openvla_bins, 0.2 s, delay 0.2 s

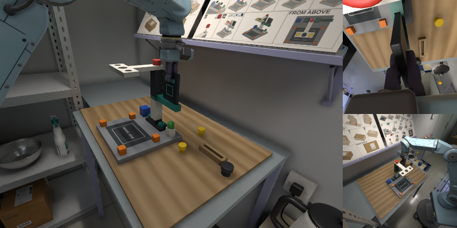R -4 -118 550, -4 89 45, 80 -24 55, 9. Camera 392, 5 -89 -44

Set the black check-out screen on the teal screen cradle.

128 129 128 128 128 128 0
